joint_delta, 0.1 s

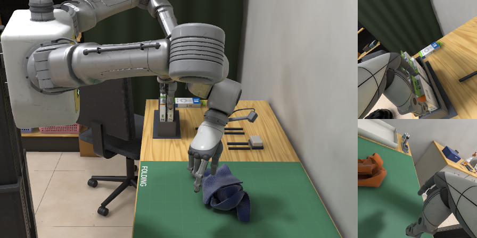R joints 96 69 -109 129 107 -92 -152, 446 -339 1013, -1 0 -100, -72 -70 1, 53, tips 11 4 134, 16 99 135, 7 47 80, -11 44 71. L joints 93 55 -112 116 -109 92 -15, 491 295 968, 7 7 -100, -15 -99 -8, 43, tips 12 -10 134, 16 -93 136, 7 -47 73, -11 -44 65. Torso joints 794. Base. Camera 143 -1241 1636, 22 88 -43, 97 -23 2

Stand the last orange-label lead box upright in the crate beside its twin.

Rt500500500i500499500m500500500r500500500 L496498499497497498500485t500496500i500505500m500500500r500500500 B500500500
